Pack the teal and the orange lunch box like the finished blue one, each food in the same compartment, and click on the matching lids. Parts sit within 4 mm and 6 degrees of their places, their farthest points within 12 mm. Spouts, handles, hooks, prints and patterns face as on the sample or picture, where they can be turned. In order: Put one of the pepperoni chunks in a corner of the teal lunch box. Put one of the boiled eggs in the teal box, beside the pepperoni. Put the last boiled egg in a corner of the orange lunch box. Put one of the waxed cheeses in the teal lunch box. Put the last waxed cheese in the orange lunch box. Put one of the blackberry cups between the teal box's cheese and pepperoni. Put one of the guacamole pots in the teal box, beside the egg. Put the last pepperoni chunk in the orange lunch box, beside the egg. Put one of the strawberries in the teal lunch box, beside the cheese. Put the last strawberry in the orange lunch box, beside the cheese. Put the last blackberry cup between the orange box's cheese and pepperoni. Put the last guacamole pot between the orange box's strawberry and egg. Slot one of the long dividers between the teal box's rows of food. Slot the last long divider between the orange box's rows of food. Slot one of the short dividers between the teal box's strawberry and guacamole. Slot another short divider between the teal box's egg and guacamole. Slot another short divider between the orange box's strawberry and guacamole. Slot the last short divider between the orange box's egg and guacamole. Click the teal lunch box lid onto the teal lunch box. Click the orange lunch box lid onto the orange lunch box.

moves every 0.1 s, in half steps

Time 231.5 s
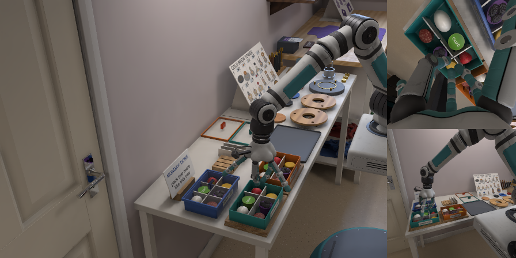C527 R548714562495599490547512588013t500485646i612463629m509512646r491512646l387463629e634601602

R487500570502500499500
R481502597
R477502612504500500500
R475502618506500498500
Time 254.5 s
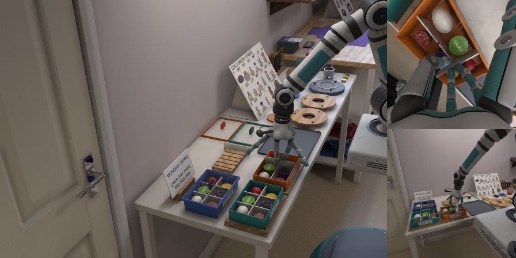C527 R574723610494599489546512588013t500485647i613463629m509511646r491511646l387463629e652591619

R503522501
R503520501m500501501
R503520501r500501501
Rm500502501
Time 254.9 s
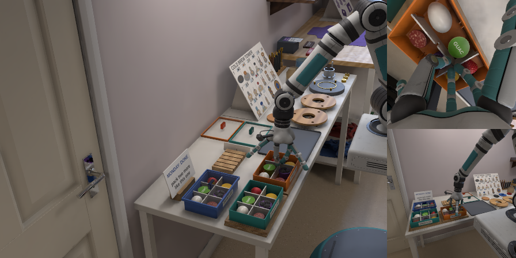C527 R574727610494599489546512588011t500485647i613463629m508510645r492510645l387463629e649592619

Rr500502502
R502496499r499503502
R500486500m501504502
R501468502r498503501
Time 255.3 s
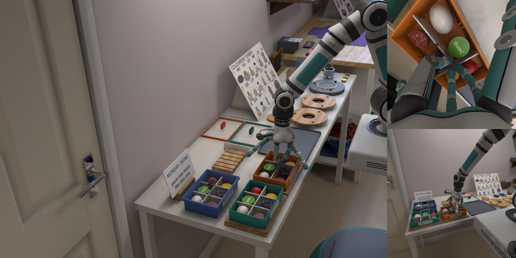C527 R574725610494599489546512588014t500485647i613463629m509513647r491512647l387463629e650591619

R503452501m501500500r499500500
R503448501
R503456501
R501470502
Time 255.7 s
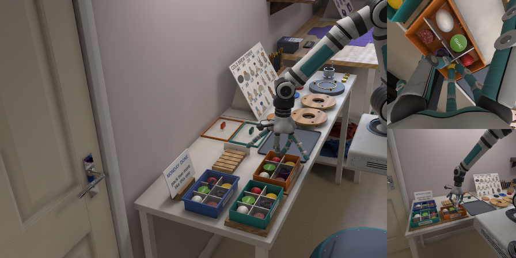C527 R574715610494599489546512588014t500485647i613463629m509512647r491512647l387463629e657589619

R501484502
R501492502
hold
R503498501
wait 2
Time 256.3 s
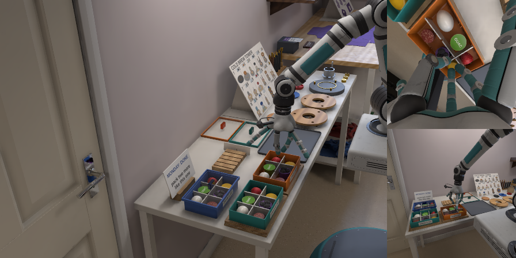C527 R574714610494599489546512588014t500485647i613463629m509512647r491512647l387463629e658589619

hold
R490500514
R474500531
R454502555502500499500
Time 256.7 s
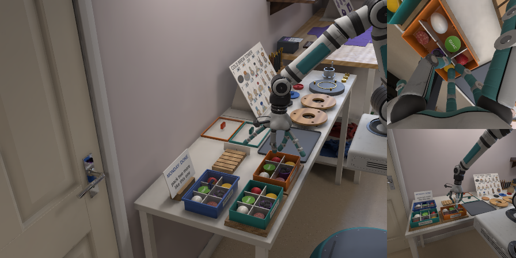C527 R570714615494599489546512588014t500485647i613463629m509512647r491512647l387463629e656590620

R438504578506500498500
R425506591508500497500
R420506594510500496500
R420506594510500496500
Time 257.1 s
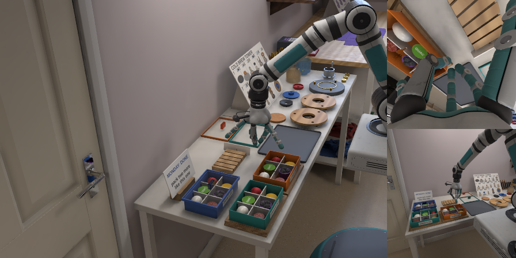C527 R553716635497600495547506588014t500485647i613463629m509512647r491512647l387463629e641595625

R422508593508500497500
R428516588508500497500
R438526578508500497500
R460530549
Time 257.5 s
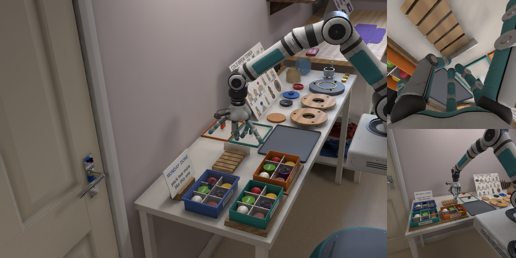C527 R538721653501600499547500588014t500485647i613463629m509512647r491512647l387463629e625605632

R484528520
R498518504
R503508501
hold
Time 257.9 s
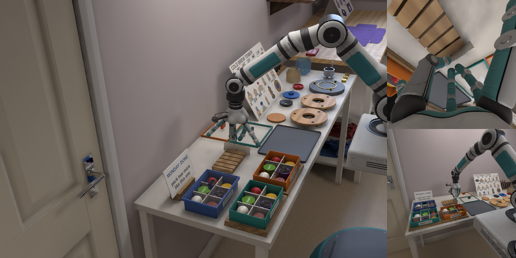C527 R537725654500600500547500589014t500485647i613463629m509512647r491512647l387463629e621608634

hold
hold
R505508504500496500500
R506520506500492500500
R506526506500492500500
